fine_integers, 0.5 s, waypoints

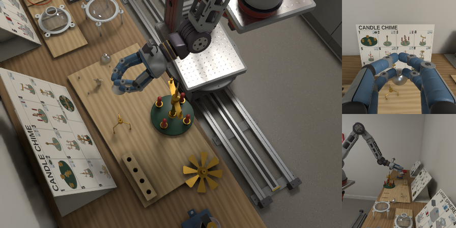R 459 -640 267, 7 -94 -34, -100 -9 3, 0, tips 18 -7 146, 18 6 146, -18 13 147, -18 -13 147. Base. Camera 928 -747 1143, -34 22 -92, 39 92 7
45853,-64018,26731,15406,-13784,10514,0,1823,-703,14631,1842,566,14636,-1842,1332,14662,-1842,-1309,14658,0,0,0

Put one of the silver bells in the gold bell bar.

56220,-53841,25878,13671,-17461,7730,13,1822,-372,14461,1842,95,14425,-1842,827,14525,-1842,-811,14532,-13,0,0
